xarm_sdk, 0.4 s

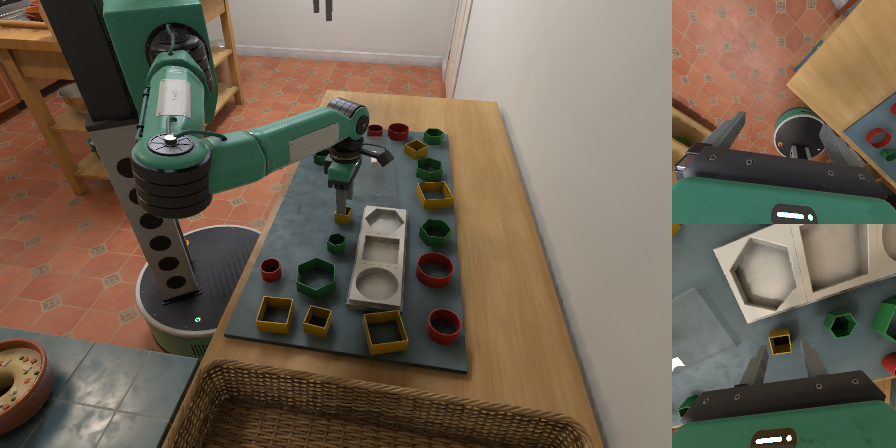R 345 -494 874, 0 -1 -100, -65 -76 1, 48. L 602 293 1080, 0 0 -100, 0 -100 0, 110. Base. Camera 42 -1161 1448, 29 69 -66, 92 -39 0
right.set_servo_cartesian([345.3, -494.1, 874.4, 179.6, 0.0, -40.3])
right.set_gripper_position(370)
left.set_servo_cartesian([602.0, 292.9, 1080.3, 180.0, 0.1, 0.0])
left.set_gripper_position(850)
base.move(0.0, 0.0, 0.0)

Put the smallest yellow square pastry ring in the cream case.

right.set_servo_cartesian([346.3, -487.3, 863.1, 179.6, 0.0, -41.2])
left.set_servo_cartesian([601.8, 292.9, 1080.3, 179.9, 0.1, 0.0])
